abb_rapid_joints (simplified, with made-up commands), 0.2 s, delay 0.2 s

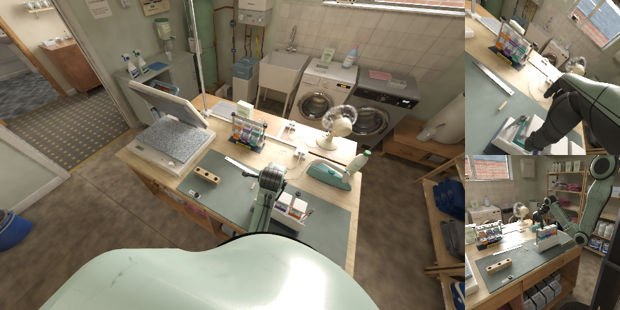R joints -14 1 132 -8 -95 7, 520 98 262, 4 -1 -100, 100 5 3, 69, tips 20 -4 149, 20 116 150, 8 52 90, -13 49 80. Torso joints 830. Base. Camera 94 40 944, 54 33 -78, 53 -85 0
MoveAbsJ [-13.9,1.4,132.5,-7.7,-95.4,7.5], v10, fine, tool0;
g_MoveTo 69.5;
Set_thumb [19.7,-4.4,148.9];
Set_index [19.6,116.2,150.1];
Set_middle [7.9,52.2,89.9];
Set_ring [-13.4,48.6,79.9];
Set_torso [829.6];
Set_base [0.0,0.0,0.0];

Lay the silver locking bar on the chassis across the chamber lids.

MoveAbsJ [-22.9,8.2,118.2,-14.1,-90.6,17.3], v300, fine, tool0;
g_MoveTo 46.8;
Set_thumb [19.7,11.4,146.9];
Set_index [19.6,99.6,146.0];
Set_middle [8.0,52.2,89.8];
Set_ring [-13.4,48.6,80.0];
Set_base [0.1,0.0,0.0];
